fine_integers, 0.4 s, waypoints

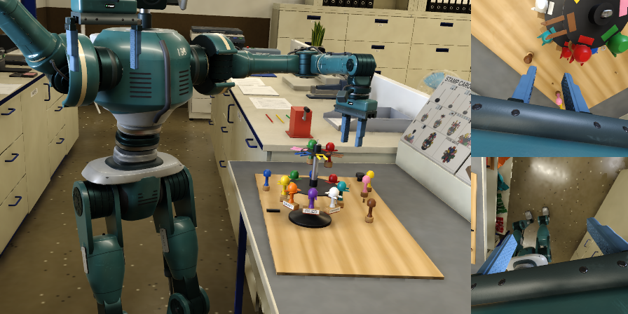R 388 -269 480, 0 0 -100, 0 -100 0, 110. L 413 444 246, 1 -1 -100, -100 1 -1, 40. Base. Camera 1334 -678 621, -75 58 -30, 60 80 5
38838,-26920,47968,-31415,0,-6,11000,41306,44356,24607,22141,-22269,150,4042,0,0,0

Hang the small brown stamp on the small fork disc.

38843,-26912,47970,-31412,-1,5,11000,47101,49398,10631,22155,-22274,-41,4041,-7,-4,2
